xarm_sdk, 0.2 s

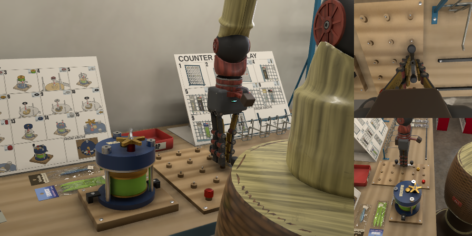R 287 -365 42, 1 0 -100, -64 -77 0, 15. Camera 84 472 385, 36 -89 -28, -93 -38 2
arm.set_servo_cartesian([286.5, -365.5, 42.4, -179.8, -0.3, -39.8])
arm.set_gripper_position(97)

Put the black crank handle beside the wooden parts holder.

arm.set_servo_cartesian([286.4, -365.6, 35.3, -179.8, -0.4, -39.7])
arm.set_gripper_position(57)
